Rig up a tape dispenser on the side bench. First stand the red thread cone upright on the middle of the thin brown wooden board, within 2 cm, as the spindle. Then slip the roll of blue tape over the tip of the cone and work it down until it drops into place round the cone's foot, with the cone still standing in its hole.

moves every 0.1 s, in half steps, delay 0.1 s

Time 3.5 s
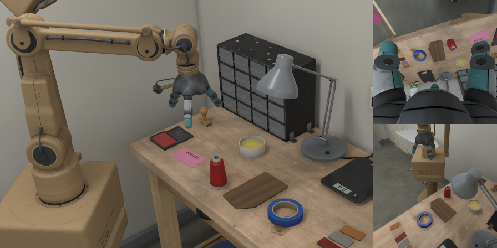C530 R482692609500600500517500599133t500420620i570540620m430540620e375624614

hold
R502510507t500504500i497498500m503498500
R506526520t500507500i494496500m506496500
R513548535t500510500i492495500m508495500
R519566546t500511499i491495499m509495499
R522578555t500511499i491495499m509495499
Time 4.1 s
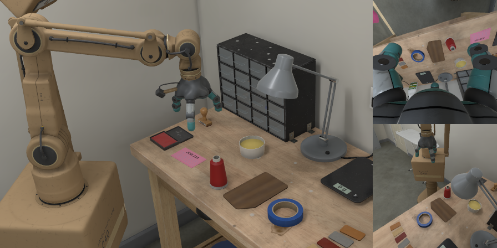C530 R485701615500600500517500599120t500430620i561535620m439535620e379624614

R522580558t500511499i491495499m509495499
R521582559t500511500i491495500m509495500
R521582559t500511500i490494500m510494500
R522584560t500511500i490494500m510494500
R522584560t500504500i496498500m504498500
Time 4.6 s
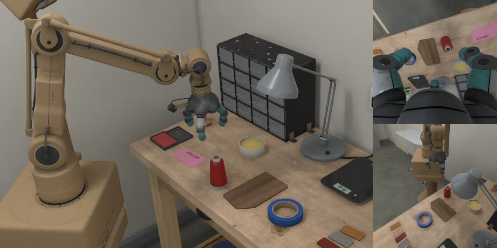C530 R490720629500600500517500598091t500445619i549528620m451528620e390626617

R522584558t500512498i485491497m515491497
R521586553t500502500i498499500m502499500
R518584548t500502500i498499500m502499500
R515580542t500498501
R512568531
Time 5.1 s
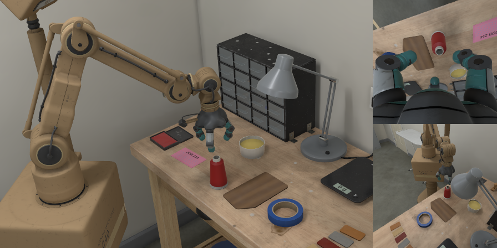C530 R496745644500600500517500599075t500452619i541524619m459524619e410634624

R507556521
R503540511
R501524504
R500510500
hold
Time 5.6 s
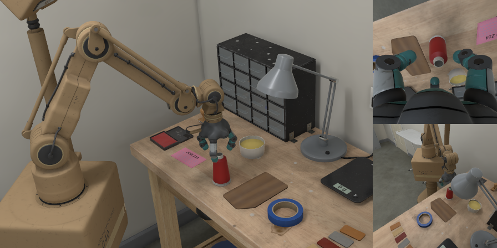C530 R497754647500600500517500599076t500452619i541524619m459524619e417639627

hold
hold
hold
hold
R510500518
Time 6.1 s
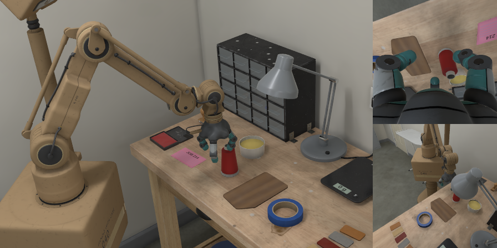C530 R497754647500600500517500599076t500452619i541524619m459524619e417639627

R523500536
R535500556
R539498563
R536498557
R529500545
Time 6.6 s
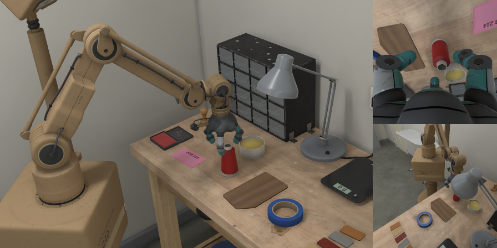C530 R505754660499600500517500599076t500452619i541524619m459524619e422644632

R519500527
R510498515
hold
hold
hold
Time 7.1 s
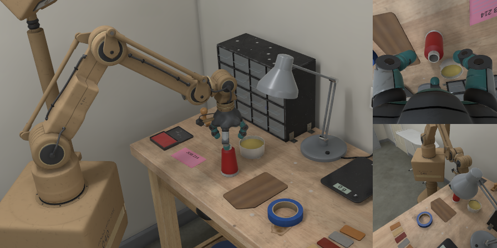C530 R508754664500600500517500599076t500452619i541524619m459524619e424645634

R500516497t500503500i497498500m503498500
R499536496t500505500i496498500m504498500
R500554497t500505500
R499564499t500505500i496498500m504498500
R499562499t500505500i496498500m504498500
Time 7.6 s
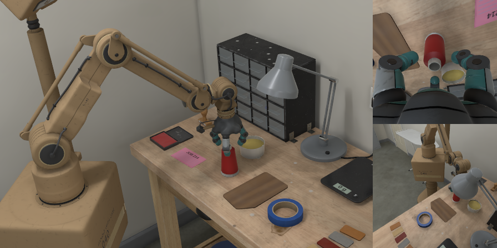C530 R508764663500600500517500599067t500457620i538522619m462522619e429650635

R500550500t500505500i496498500m504498500
R500532500t500505500i496498500m504498500
R500518500t500505500i496498500m504498500
R499508499t500505500i496498500m504498500
Rt500499500i496498500m504498500
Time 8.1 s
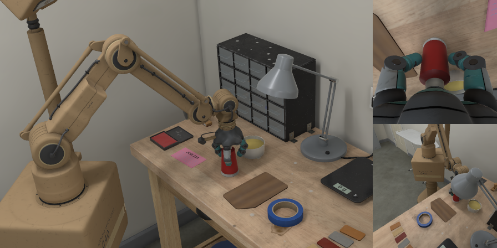C530 R508772663500600500517500599055t500463620i533519619m467519619e432654637

Rt500499500i501500500m504498500
Rm504498500
R500500500m504498500
Rm504498500
Rm502499500
Rt500504499i496498499m503498499
